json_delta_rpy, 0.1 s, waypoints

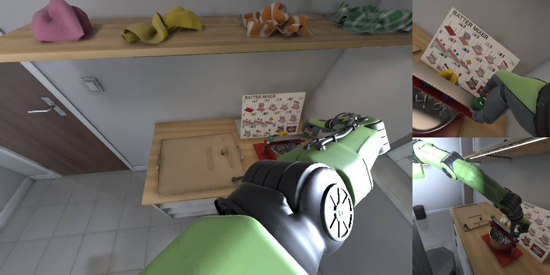R 106 -799 189, 0 0 -100, 81 -58 0, 22, tips 15 21 125, 15 73 125, 7 43 74, -10 40 66. Base. Head -41 53. Camera 106 -49 799, 46 -40 -80, -65 -76 0

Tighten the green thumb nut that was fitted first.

{"arm": {"position": {"x": -0.2, "y": 0.7, "z": 2.7}, "rotation": {"roll": 0.1, "pitch": 0.0, "yaw": 0.6}, "grip": 0.18, "thumb": {"thumb_x": 0.0, "thumb_y": 6.0, "thumb_z": 0.0}, "index": {"index_x": 0.0, "index_y": -4.0, "index_z": 0.0}, "middle": {"middle_x": 0.0, "middle_y": 0.0, "middle_z": -0.8}, "ring": {"ring_x": 0.0, "ring_y": 0.0, "ring_z": -0.9}}, "base": {"forward": 0.1, "left": 0.0, "turn_left": 0.0}, "head": {"pan": 0.9, "tilt": 0.1}}
